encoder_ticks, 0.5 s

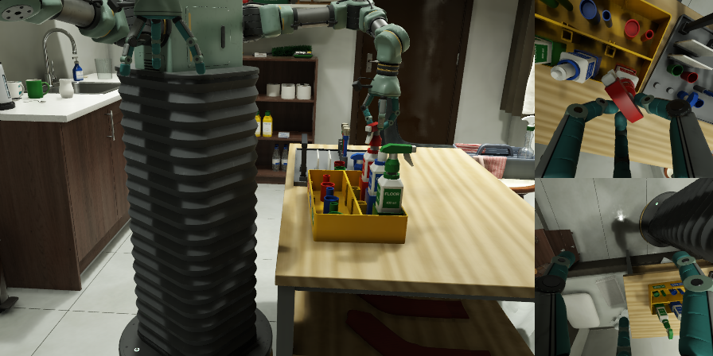R joints 112 71 -82 125 -120 140 95, 339 -344 438, 0 0 -100, 0 100 0, 142, tips 0 -82 147, 71 41 147, -71 41 147. L joints 102 52 -116 99 -108 90 -164, 481 319 237, -7 -1 -100, -100 3 7, 21, tips 0 25 146, 9 -12 142, -10 -11 142. Torso joints 491. Base. Camera 1130 -933 525, -62 72 -31, 75 66 1
3318,2853,1119,3473,679,3636,3131,142,0,-82,147,71,41,147,-71,41,147,3207,2642,733,3178,816,3068,180,21,0,25,146,9,-12,142,-10,-11,142,491,0,0,2048

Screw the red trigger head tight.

3318,2853,1119,3473,679,3636,3132,142,0,-82,147,71,41,147,-71,41,147,3245,2649,742,3183,826,3110,216,47,0,32,146,27,-16,147,-26,-16,147,491,0,0,2048
